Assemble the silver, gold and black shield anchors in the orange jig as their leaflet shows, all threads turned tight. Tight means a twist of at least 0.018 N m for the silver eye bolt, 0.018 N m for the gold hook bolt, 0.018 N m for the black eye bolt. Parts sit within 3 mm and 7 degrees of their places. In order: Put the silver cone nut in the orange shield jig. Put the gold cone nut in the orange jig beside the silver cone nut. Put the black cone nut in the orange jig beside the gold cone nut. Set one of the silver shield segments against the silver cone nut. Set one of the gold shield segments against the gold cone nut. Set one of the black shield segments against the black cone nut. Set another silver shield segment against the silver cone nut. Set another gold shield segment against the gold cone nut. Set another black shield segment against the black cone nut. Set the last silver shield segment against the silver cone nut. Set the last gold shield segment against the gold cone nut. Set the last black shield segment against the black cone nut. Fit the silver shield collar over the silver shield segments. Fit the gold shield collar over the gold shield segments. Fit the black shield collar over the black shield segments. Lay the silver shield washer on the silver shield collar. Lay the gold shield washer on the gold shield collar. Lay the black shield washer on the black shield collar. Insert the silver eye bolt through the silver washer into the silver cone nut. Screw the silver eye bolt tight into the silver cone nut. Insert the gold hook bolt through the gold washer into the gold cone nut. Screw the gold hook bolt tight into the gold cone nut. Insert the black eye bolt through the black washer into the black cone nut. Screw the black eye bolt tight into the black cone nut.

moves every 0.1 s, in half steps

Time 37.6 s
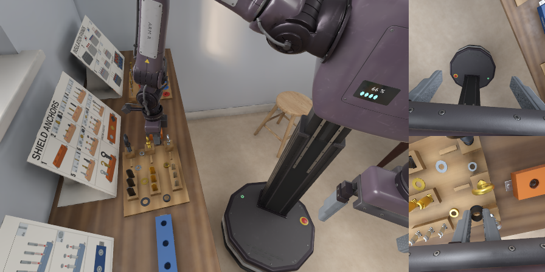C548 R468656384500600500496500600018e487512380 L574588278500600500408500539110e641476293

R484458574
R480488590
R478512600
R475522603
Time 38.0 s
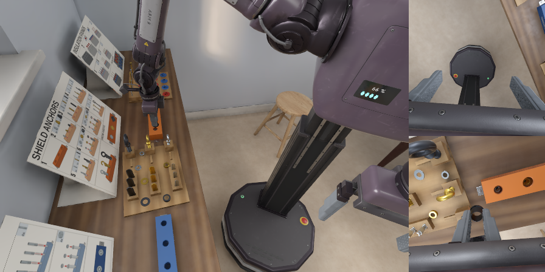C548 R463652403500600500496500600018e488512382 L574588279500600500408500539110e641476293

R477526604
R480526602
R480526602
R478528602
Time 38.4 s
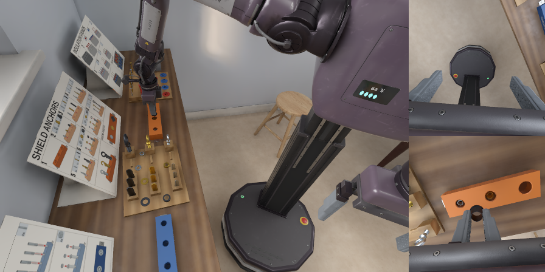C548 R457658425501600500496500600018e486525391 L574588279500600500408500539110e641476293

R478528600
R479528594
R484528574
R490526549
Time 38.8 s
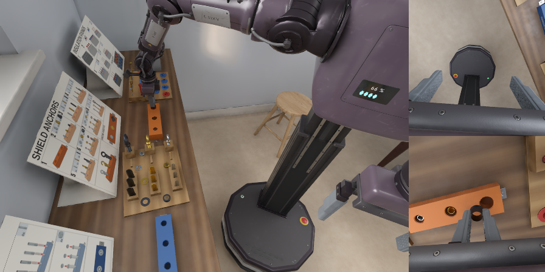C548 R453664443501600500496500600018e487543400 L574588279500600500408500539110e641476293

R496516526
R500508510
hold
hold
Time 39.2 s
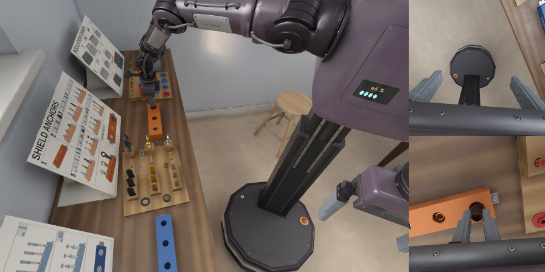C548 R452668448500600500496500600018e489548402 L574588279500600500408500539110e641476293

hold
hold
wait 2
R502500500
R500504500
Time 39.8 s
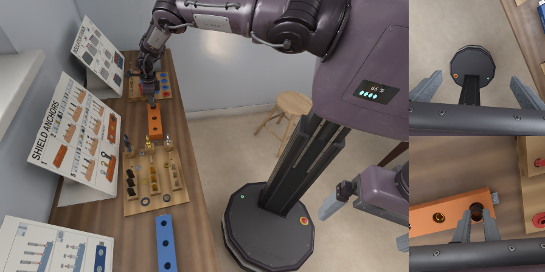C548 R452668448500600500496500600018e489548402 L574588279500600500408500539110e641476293

R500510500
R502512500
R504514501
R502514500
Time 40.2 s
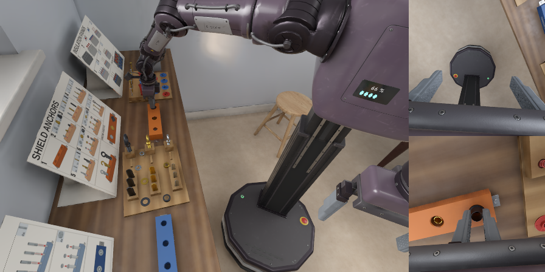C548 R451671448500600500496500600018e490551403 L574588279500600500408500539110e641476293

R502512500
hold
hold
hold
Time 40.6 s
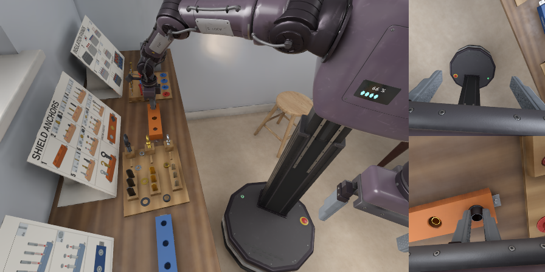C548 R452672448501600500496500600018e490553404 L574588279500600500408500539110e641476293

hold
hold
R496500499500500502511
hold
hold
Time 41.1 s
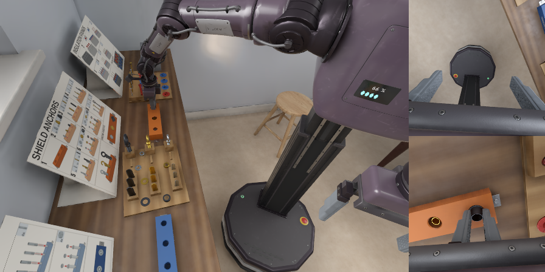C548 R452672448501600500496500600018e490553404 L574588279500600500408500539110e641476293

hold
hold
hold
R506494501
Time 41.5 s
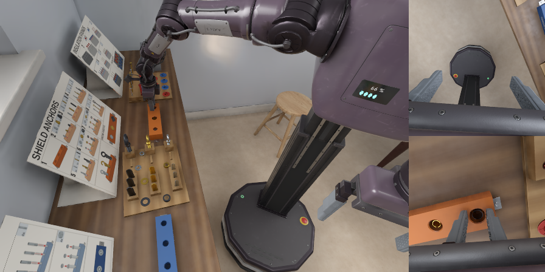C548 R451673448500600500496500600029e490553404 L573588279500600500408500539110e641476293

R506490501
R507484493500500500491
R509478479500498500500
R517474458500496500500
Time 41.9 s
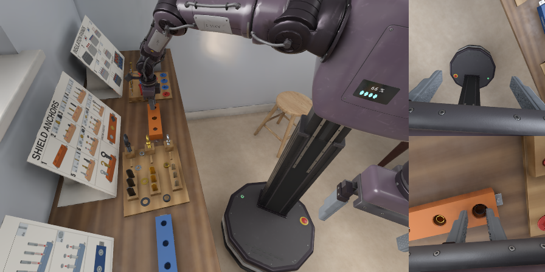C548 R452670446500600500496500600029e489548402 L574588279500600500408500539110e641476293

R526470435500496500500
R533470420500494500500
R536470413500494500500
R536472411500494500500
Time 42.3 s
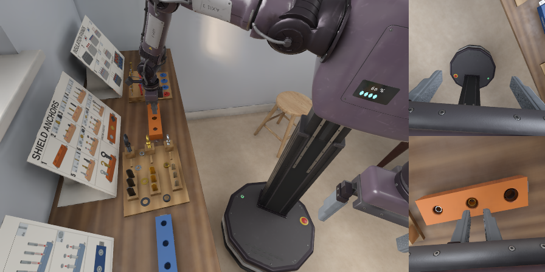C548 R457665432500600500492500600020e486531395 L574588279500600500408500539110e641476293

R536472411500494500500
R536472413498492498500
R536472413498492498500
R536476411500494500500e505458468
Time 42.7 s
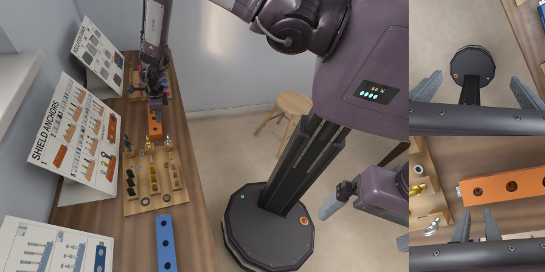C548 R466658410500600500486500599020e487518389 L574588279500600500408500539110e641476293

R537480409500494500500
R536486411500494500500
R537492409500494500500
R537500409500494500500
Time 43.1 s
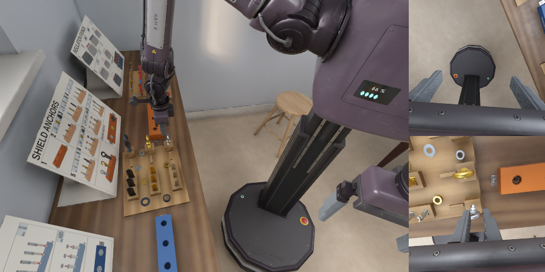C548 R473655392500600500482500598020e489511383 L574588279500600500408500539110e641476293

R537506409498494500500
R536514413498494500500
R534520416500494500500
R530524428500494500500
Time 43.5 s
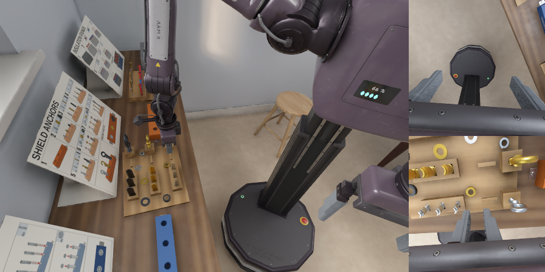C548 R480657372500600500477500597020e487514384 L574588279500600500408500539110e641476293

R523524447500496500500
R515520470
R508512487
R505506497
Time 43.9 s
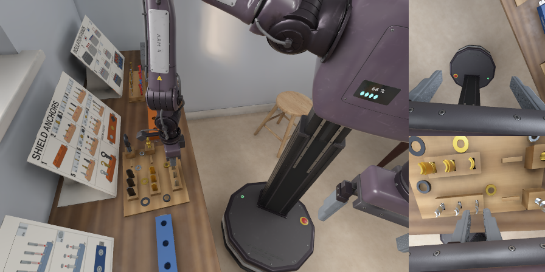C548 R484663362500600500475500597020e486521386 L574588279500600500408500539110e641476293

R502500500
hold
hold
hold
R502504500500498500500
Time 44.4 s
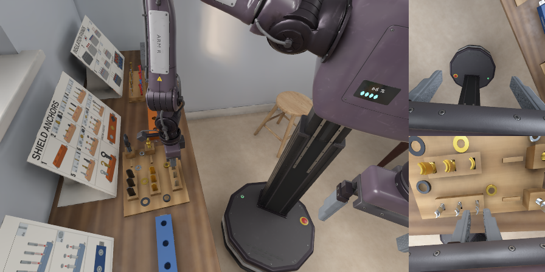C548 R484663362500600500475500597020e485522386 L574588279500600500408500539110e641476293

R502510502
R504514503
R504516503
R504512501
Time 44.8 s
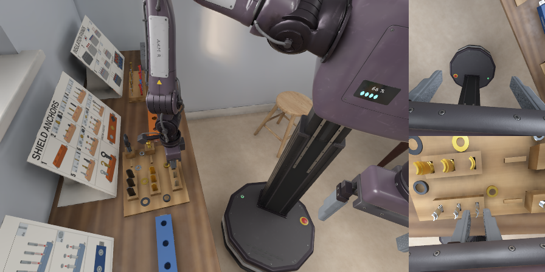C548 R484666362500600500474500597020e485525388 L574588279500600500408500539110e641476293

R502506500500500500480
hold
hold
hold
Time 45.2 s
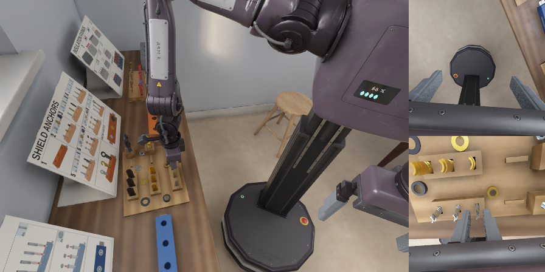C548 R484667362500600500474500597020e485527388 L574588279500600500408500539110e641476293

hold
hold
hold
R502494502
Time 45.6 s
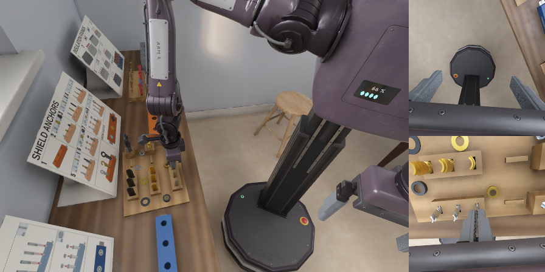C548 R484667362500600500474500597004e485527388 L574588279500600500408500539110e641476293

R502490502
R502478500
R502466500
R502450502
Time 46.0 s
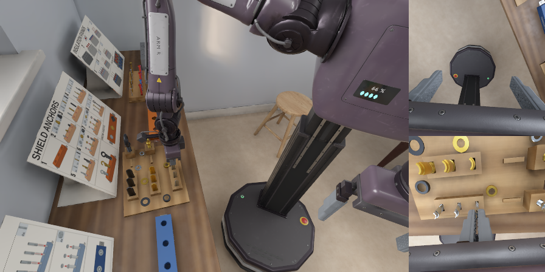C548 R484664362500600500474500597003e485522386 L574588279500600500408500539110e641476293

R501438504500496500500e517434472
R495438517500484500500e521430469
R484444534500472500500
R473456554500454500500
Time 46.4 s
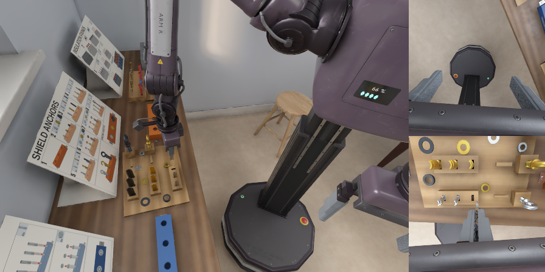C548 R482650366500600500463500593003e490506380 L574588279500600500408500539110e641476293

R466466572500440500500
R461474581500434500500
R459480583500430500500
R461492581500430500500
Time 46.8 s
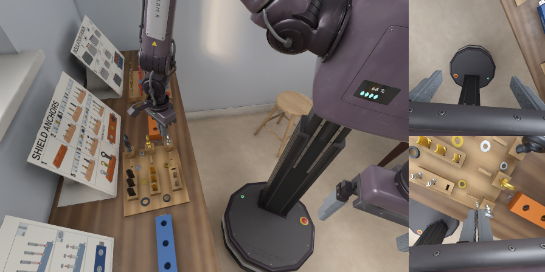C548 R475645380500600500428500570003e493501377 L574588279500600500408500539110e641476293

R463506581500432500500
R463524579500432500500
R461536579500432500500
R463542577500434502500
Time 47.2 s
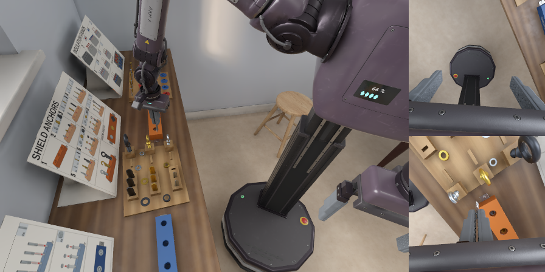C548 R466648397501600500403500524003e488510378 L574588279500600500408500539110e641476293

R466542572500440502500
R475538555500452502500
R484532536500468500500
R493522519500484500500
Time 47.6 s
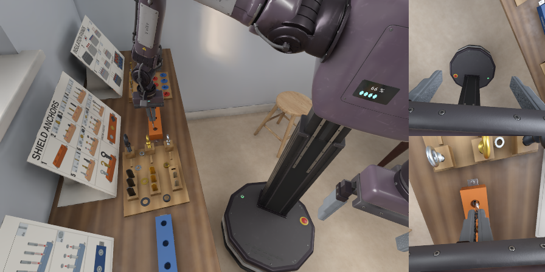C548 R458658412500600500402500482003e485522383 L574588279500600500408500539110e641476293

R499510506
hold
hold
hold
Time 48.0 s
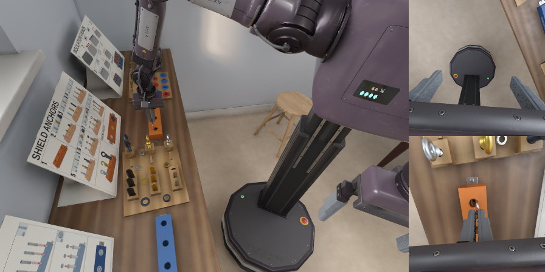C548 R458660412500600500402500480003e484524384 L574588279500600500408500539110e641476293

hold
R502498502500498500500
hold
R504500501
R506502501
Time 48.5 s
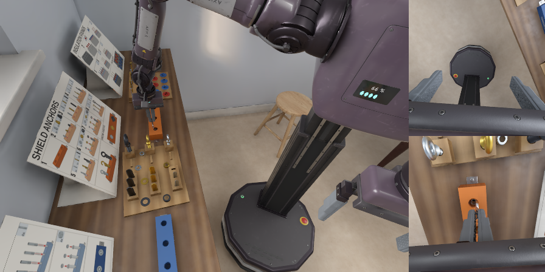C548 R458660412501600500402500479003e484524384 L574588279500600500408500539110e641476293

R504506501
R502510500
R504514501
R504516501
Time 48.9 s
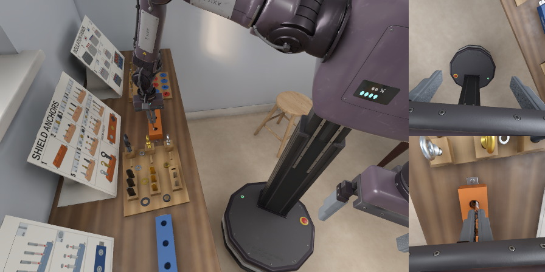C548 R458662412501600500402501479003e484526386 L574588279500600500408500539110e641476293

R502516502500500502500
R502514502
R504510501
R502504500
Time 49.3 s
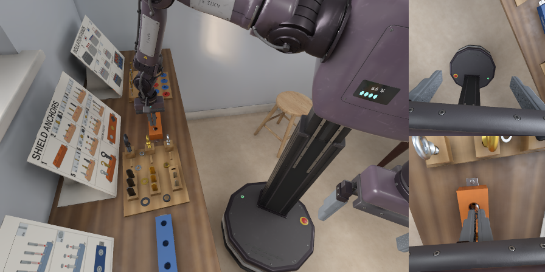C548 R458666412500600500402500479003e484528387 L574588279500600500408500539110e641476293

hold
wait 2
R502498500500500500512
hold
hold
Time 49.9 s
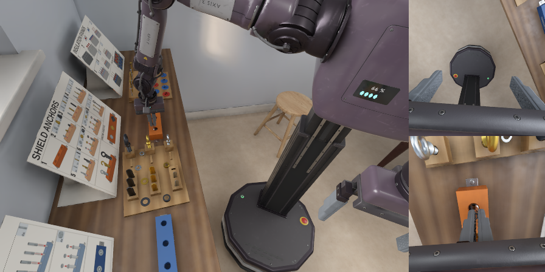C548 R458666412500600500402500479008e484529388 L574588279500600500408500539110e641476293

hold
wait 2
R504496503
R504492501
R503482494500504500505
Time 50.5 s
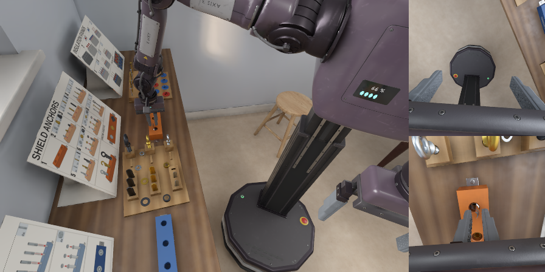C548 R458666412500600500402500479015e484528387 L574588279500600500408500539110e641476293

R504470485500512500500
R508458465500528500500
R509452441500546500500
R512452425500560500500
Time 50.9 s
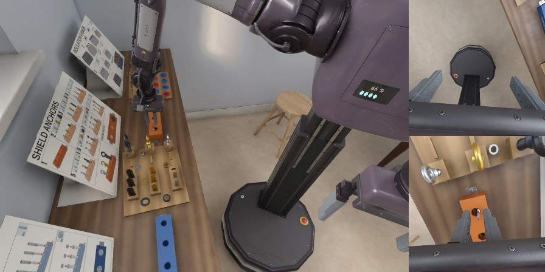C548 R459658405500600500400500500020e485519382 L574588279500600500408500539110e641476293

R514458415500568500500e514450476
R514470411500570500500
R514484411500572500500
R514498409500572500500
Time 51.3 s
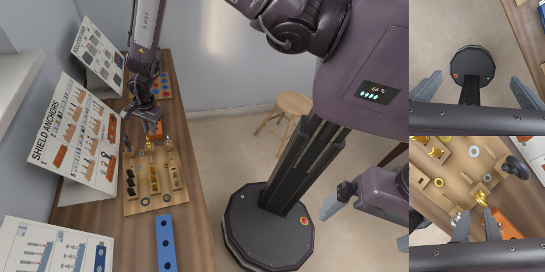C548 R462651385500600500414500551020e488510379 L574588279500600500408500539110e641476293

R514508409500572500500
R514518411498572500500
R514526413498570500500
R512530425500560500500
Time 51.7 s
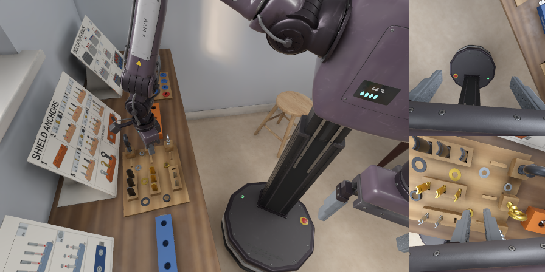C548 R464654368500600500447500584020e487515384 L574588279500600500408500539110e641476293

R509530445500544500500
R507524469500528500500
R506514489
R504504499
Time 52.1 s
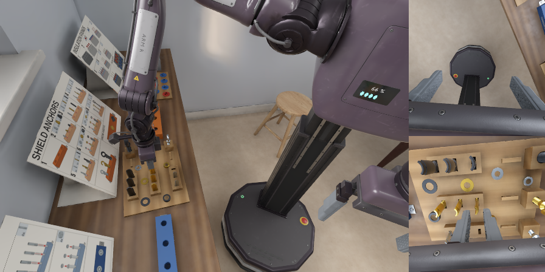C548 R465661357500600500474500596020e485524387 L574588279500600500408500539110e641476293

R502500500500500500500
R502498500
hold
hold
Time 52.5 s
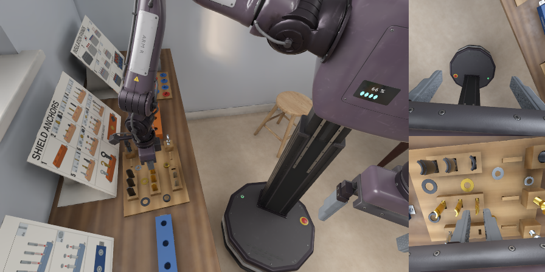C548 R465661357500600500474500596020e485525388 L574588279500600500408500539110e641476293

R502502502
R504508503500502502500
R504514503
R504516501
